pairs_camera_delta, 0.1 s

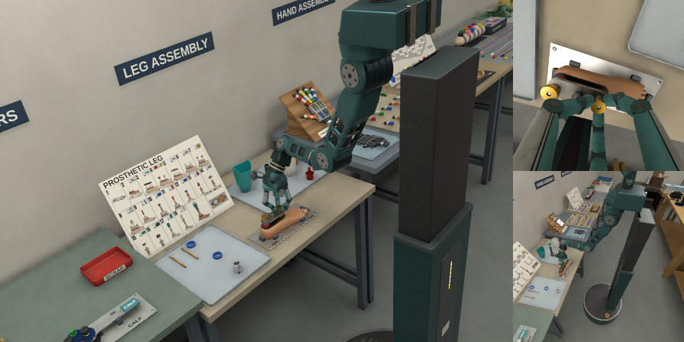R 82 135 1791, 13 86 49, 84 -36 40, 17, tips 0 -16 151, 15 8 152, -15 9 151. Base. Camera 1119, -14 -86 -50

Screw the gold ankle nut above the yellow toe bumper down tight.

position x=+0 y=-3 z=-1 rotation rx=+0.0 ry=+0.1 rz=+0.1 grip=+11 thumb thumb_x=+0 thumb_y=+30 thumb_z=-21 index index_x=-39 index_y=-22 index_z=-37 middle middle_x=+38 middle_y=-22 middle_z=-35 | base forward=+0 left=+0 turn_left=+0.0
